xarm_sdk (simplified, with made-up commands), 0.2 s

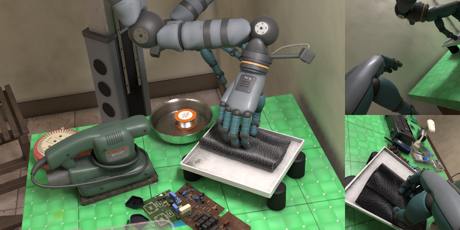R 458 -186 76, 1 -4 -100, 10 -99 4, 32, tips 15 24 124, 21 70 126, 4 72 125, -12 72 122, -28 75 109. L 287 31 70, 75 0 -66, -66 0 -75, 96, tips 15 12 123, 21 -106 124, 4 -106 125, -13 -107 122, -28 -104 102. Camera 965 -996 841, -53 61 -59, 79 60 -10
right.set_servo_cartesian([458.4, -186.4, 76.0, 177.6, -0.1, 5.9])
right.set_gripper_position(281)
right.move_thumb(15.5, 24.4, 124.0)
right.move_index(20.9, 70.0, 125.5)
right.move_middle(3.9, 72.2, 125.1)
right.move_ring(-12.3, 72.5, 121.9)
right.move_little(-27.6, 75.3, 109.2)
left.set_servo_cartesian([287.3, 31.0, 69.8, -131.1, 0.0, -90.3])
left.set_gripper_position(850)
left.move_thumb(15.0, 12.0, 123.1)
left.move_index(21.1, -105.7, 124.2)
left.move_middle(4.0, -106.2, 125.3)
left.move_ring(-12.6, -106.9, 121.5)
left.move_little(-28.1, -104.4, 102.2)

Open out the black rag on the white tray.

right.set_servo_cartesian([458.1, -187.0, 75.7, 177.6, -0.1, 5.8])
right.set_gripper_position(316)
right.move_thumb(14.9, 21.5, 124.5)
right.move_index(21.1, 72.1, 125.5)
right.move_middle(3.9, 72.4, 125.1)
right.move_ring(-12.4, 72.4, 121.9)
right.move_little(-27.5, 75.2, 109.1)
left.set_servo_cartesian([287.1, 30.9, 69.8, -131.1, 0.0, -90.3])
